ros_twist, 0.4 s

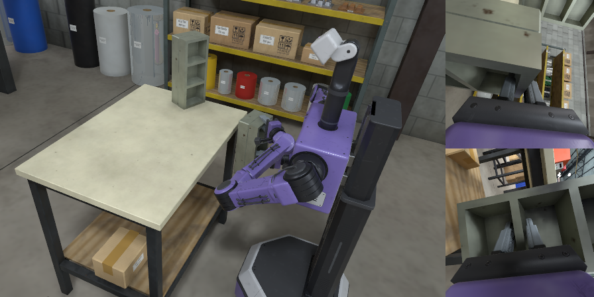R 333 -221 398, 94 35 -2, 2 0 100, 28. L 333 -240 586, 68 -73 -5, 5 -2 100, 22. Camera 42 1116 1366, 27 -78 -57, -92 -38 8

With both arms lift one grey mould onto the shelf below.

right_twist: {linear: {x: 0.000, y: 0.000, z: -0.069}, angular: {x: 0.00, y: 0.00, z: 0.00}}
right_gripper: {position: 0.018}
left_twist: {linear: {x: -0.001, y: -0.001, z: -0.068}, angular: {x: 0.00, y: 0.00, z: 0.00}}
left_gripper: {position: 0.000}
